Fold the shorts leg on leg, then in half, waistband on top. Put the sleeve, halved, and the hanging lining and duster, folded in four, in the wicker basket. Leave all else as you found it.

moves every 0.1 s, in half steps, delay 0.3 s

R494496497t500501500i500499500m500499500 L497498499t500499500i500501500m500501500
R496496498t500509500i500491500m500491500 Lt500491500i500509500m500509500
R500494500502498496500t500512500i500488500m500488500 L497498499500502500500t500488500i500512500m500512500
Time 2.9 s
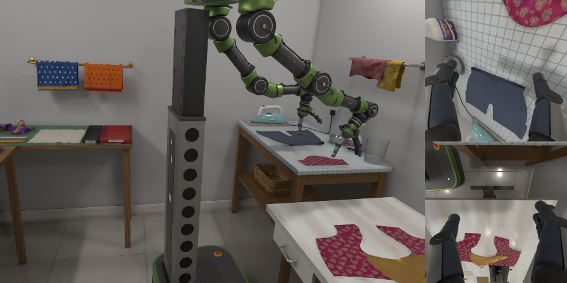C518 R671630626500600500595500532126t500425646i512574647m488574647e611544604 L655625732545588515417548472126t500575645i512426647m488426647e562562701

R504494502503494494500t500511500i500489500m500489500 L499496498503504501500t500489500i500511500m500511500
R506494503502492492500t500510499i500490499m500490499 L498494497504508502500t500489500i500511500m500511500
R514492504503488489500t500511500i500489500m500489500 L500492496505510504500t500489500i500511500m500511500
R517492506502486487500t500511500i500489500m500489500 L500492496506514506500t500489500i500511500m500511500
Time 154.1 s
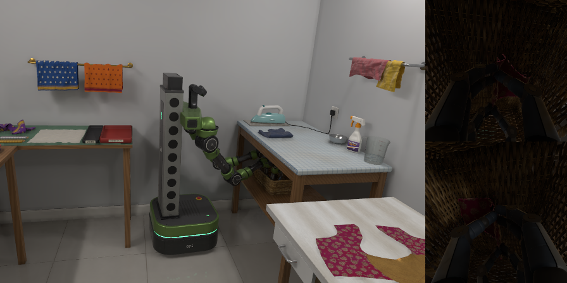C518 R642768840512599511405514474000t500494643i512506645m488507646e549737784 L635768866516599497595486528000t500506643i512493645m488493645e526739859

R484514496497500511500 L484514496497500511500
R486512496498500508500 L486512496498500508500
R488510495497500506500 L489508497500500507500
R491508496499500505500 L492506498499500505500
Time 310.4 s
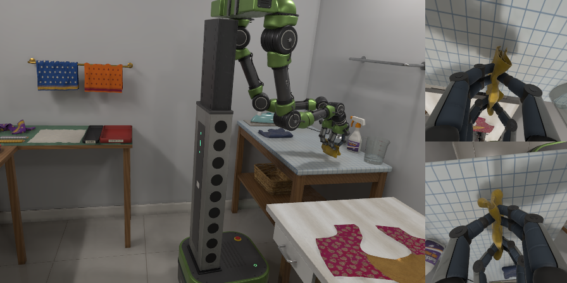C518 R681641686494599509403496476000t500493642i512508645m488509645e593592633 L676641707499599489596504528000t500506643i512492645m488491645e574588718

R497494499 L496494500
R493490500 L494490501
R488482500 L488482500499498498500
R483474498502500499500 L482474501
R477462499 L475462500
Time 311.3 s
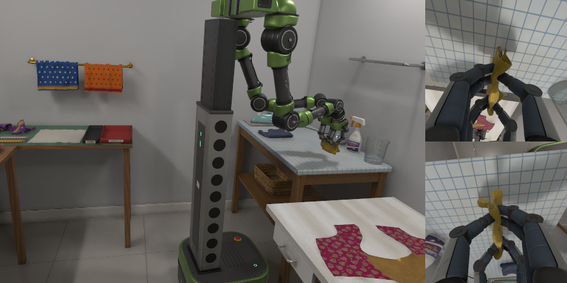C518 R678635686495599510403497476000t500493642i512508645m488509645e591593631 L673634707500599489596504529000t500506643i512492645m488491645e570590719

R453426499502498499500 L453426502
R452426500502498499500 L450426501
R452426500 L450426501500498500500
R452428500499498498500 L450428501502498499500
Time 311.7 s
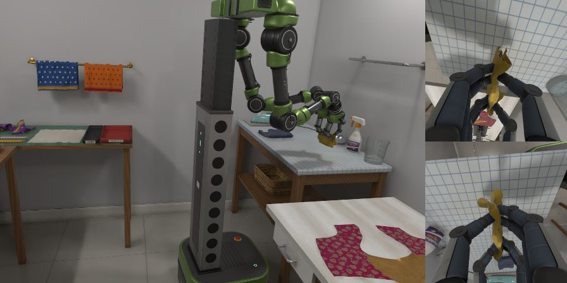C518 R671623686496599510403498475000t500493642i512508645m488509645e588594630 L666623707501599490595502530000t500506643i512492645m488491645e566592719

R452430500499498498500 L450428501501498497500
R452430500 L450430501501498497500
R452430500501498497500 L447432500
R450432501 L447432500502498499500
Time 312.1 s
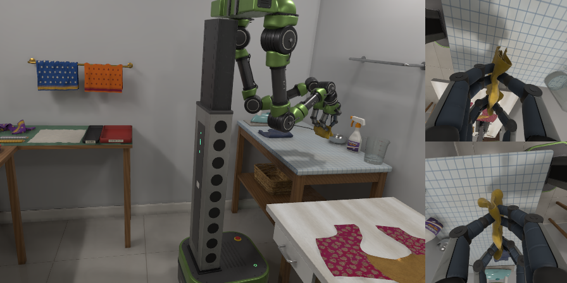C518 R663611686497599510403500474000t500493642i512508645m488509645e586594630 L658611707503599490595501531000t500506643i512492645m488491645e562593719

R450434501501496497500 L448434502502498499500
R450434501 L450434501502496499500
R452436500501496497500 L450436501
R452436500 L450436501501498497500
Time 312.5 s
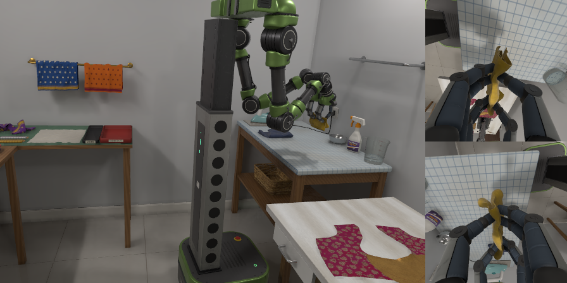C518 R655600687498599511404501473000t500493642i512508645m488509645e585594631 L649600707504599491595499532000t500506643i512492645m488491645e560593719

R452438500501498497500 L448438502501498497500
R452440500501498497500 L448440502501498497500
R453444502 L450444501
R457450501499498498500 L454450501501498497500
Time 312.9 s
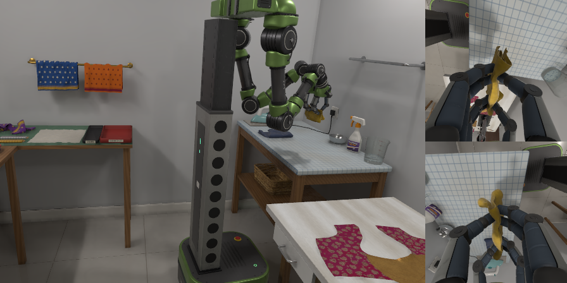C518 R647589687500599511404503471000t500493642i512508645m488509645e585594633 L641589707506599491594497534000t500506643i512492645m488491645e560593718

R463456500499498498500 L462456501
R470464501 L468464500
R475472500502498499500 L475472500500498500500
R481480499 L482480501
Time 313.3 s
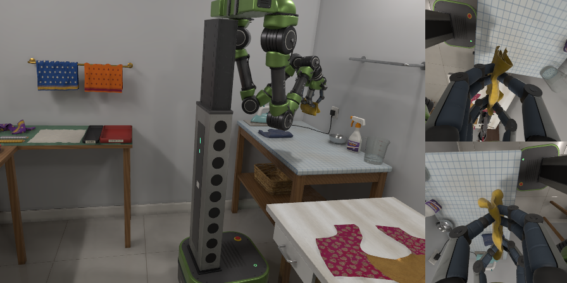C518 R641582687501599511405505470000t500493642i512508645m488509645e586594635 L634582707507599491594496535000t500506643i512492645m488491645e560593718

R488486500 L487486501
hold
hold
R497498499
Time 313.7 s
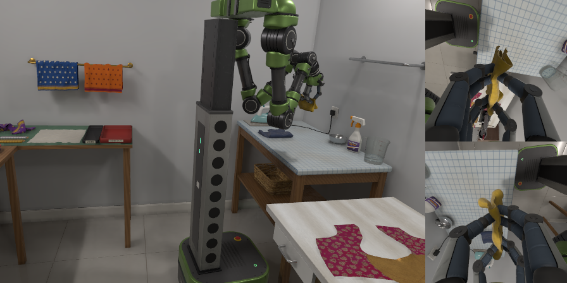C518 R637577687502599512405505469000t500493642i512508645m488509645e586593637 L631577707508599491593496536000t500506643i512492645m488491645e561593717

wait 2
B500502500
B499506500
B497513500
B495520499
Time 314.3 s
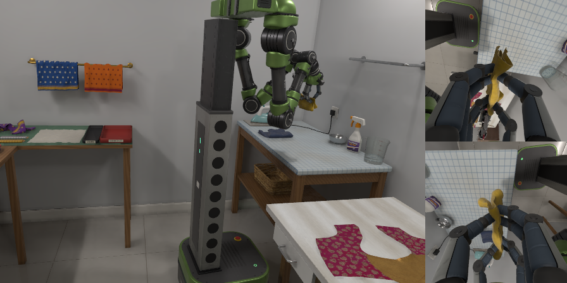C518 R637577687502599512405505469000t500493642i512508645m488509645e587593638 L630577707508599491593496536000t500506643i512492645m488491645e562593717

B494528499
B493534499
B492540500
B491545499
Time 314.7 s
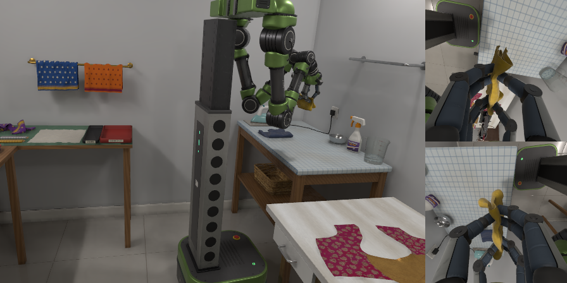C518 R634577692501599512405505470000t500493642i512508645m488509645e582593645 L627577712507599492593496535000t500506643i512492645m488491645e557593724

B490550499
B489554499
B488558499
B488562498
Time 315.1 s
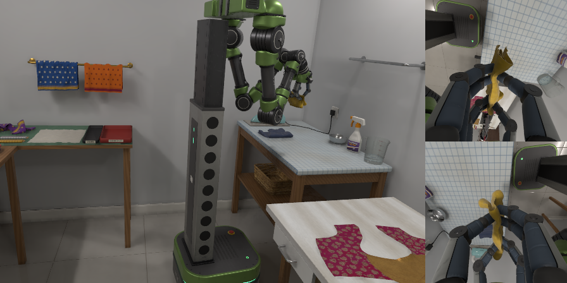C518 R626577706501599512405505470000t500493642i512508645m488509645e576593657 L619577726508599492593496535000t500506643i512492645m488491645e551593736

B487565498
B486567499
B486569499
B486570499
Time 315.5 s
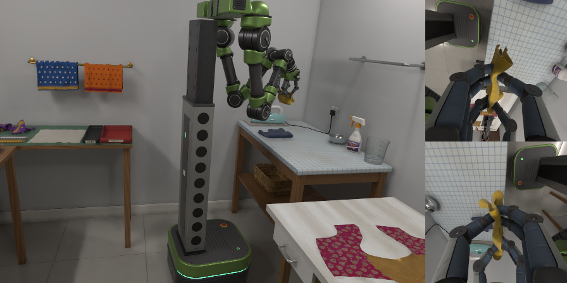C518 R614577727502599512405505470000t500493642i512508645m488509645e563593679 L608577748508599492594496535000t500506643i512492645m488491645e539593758

B486569498
B486568498
B486567499
B486566499
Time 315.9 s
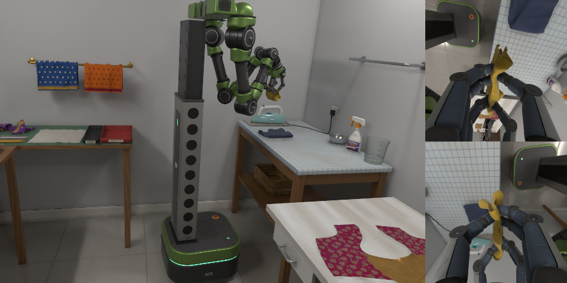C518 R597577757502599512405505471000t500493642i512508645m488509645e545593712 L591577778508599491594496534000t500506643i512492645m488491645e521593791

B487563499
B488559498
B489555499
B490550499
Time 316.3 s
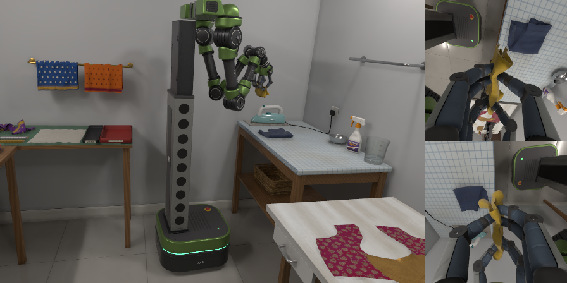C518 R583577783502599512404505471000t500493642i512508645m488509645e531593737 L577577803508599491594496534000t500506643i512492645m488491645e507593817

B491545499
B492540499
B493534499
B494527499
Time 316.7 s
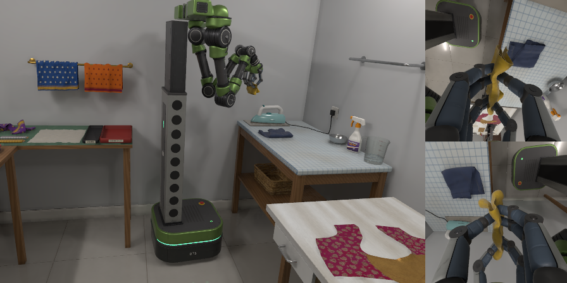C518 R572577804502599512404505471000t500493642i512508645m488509645e520593757 L566577824508599491594496534000t500506643i512492645m488491645e497593836

B496521500
B497514500
B499507500
hold
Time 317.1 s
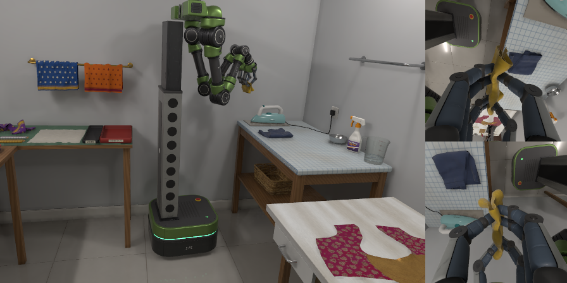C518 R565577816502599512404505472000t500493642i512508645m488509645e514593768 L559577836508599491594496533000t500506643i512492645m488491645e491593848

hold
hold
hold
hold
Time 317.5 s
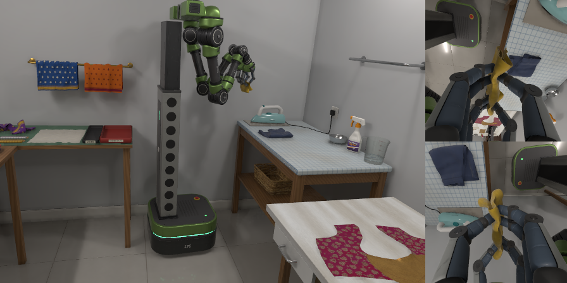C518 R564577818502599512404505472000t500493642i512508645m488509645e513593770 L558577838507599491594496533000t500506643i512492645m488491645e490593849

hold
hold
hold
hold
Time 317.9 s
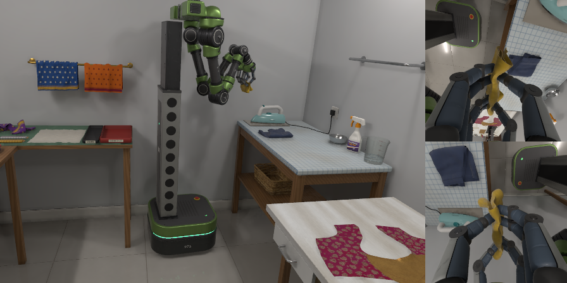C518 R564577818502599512404505472000t500493642i512508645m488509645e513593770 L558577838507599491594496533000t500506643i512492645m488491645e490593849

hold
R497506499e500506500 L497506499e500506500
R497516499e500516500 L497516499e500516500
R497530499e501530502 L497530499e500530500
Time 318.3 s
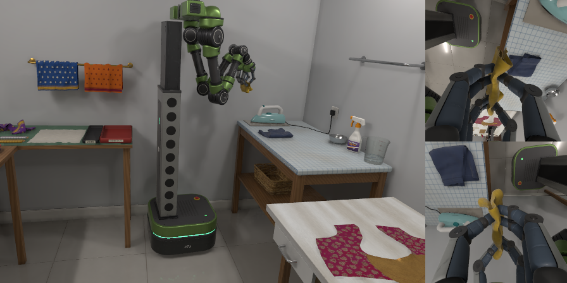C518 R564577818502599512404505472000t500493642i512508645m488509645e513593770 L558577838507599491594496533000t500506643i512492645m488491645e490593849

R497542499e500542500 L497542499e500542500
R497554499e498552497 L497554499e497552502
R497562499e494556494 L497562499e492556502
R497562499e494556494 L497562499e492558502
